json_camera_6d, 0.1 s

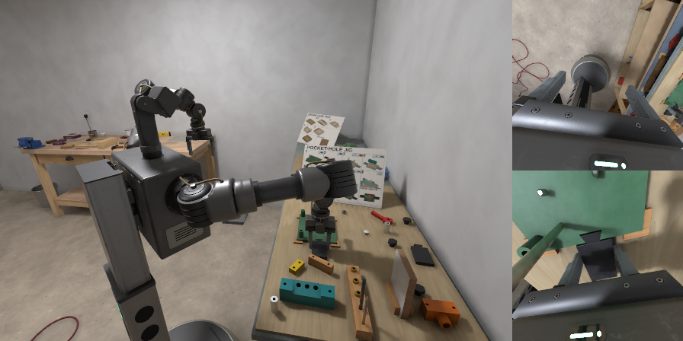R 250 299 1001, 3 97 26, 98 3 -22, 55. L -269 -86 1251, 6 92 38, 97 4 -26, 110. Base. Camera 691, -5 -93 -37
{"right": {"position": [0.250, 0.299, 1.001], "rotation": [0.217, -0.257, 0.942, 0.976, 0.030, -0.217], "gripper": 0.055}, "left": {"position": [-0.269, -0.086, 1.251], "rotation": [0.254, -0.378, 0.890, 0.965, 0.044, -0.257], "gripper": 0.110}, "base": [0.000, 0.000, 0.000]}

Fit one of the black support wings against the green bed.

{"right": {"position": [0.251, 0.299, 1.001], "rotation": [0.218, -0.258, 0.941, 0.975, 0.029, -0.218], "gripper": 0.070}, "left": {"position": [-0.269, -0.086, 1.251], "rotation": [0.254, -0.377, 0.890, 0.965, 0.044, -0.257], "gripper": 0.110}, "base": [0.000, 0.000, 0.001]}
